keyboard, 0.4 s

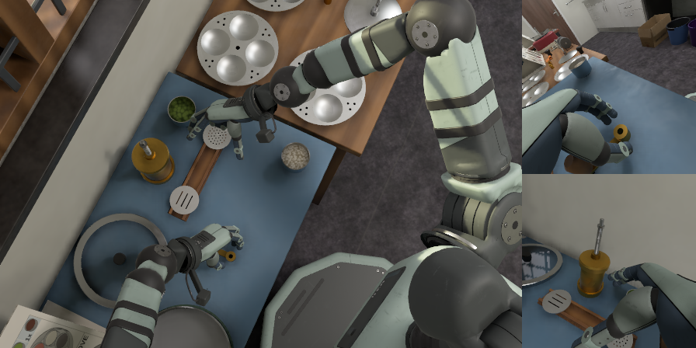R -74 1144 332, -23 82 -52, -91 1 41, 81, tips 13 -11 103, 20 89 104, 5 90 105, -9 34 55. L -51 1248 137, 29 94 -20, -58 0 -81, 36, tips 13 -15 104, 20 -63 105, 5 -63 105, -8 -34 56. Base. Camera 1272, 1 97 23, 100 -1 0

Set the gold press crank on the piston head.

L> f7 x13 thumb 0 -7 0 index 0 7 0 middle 0 8 1
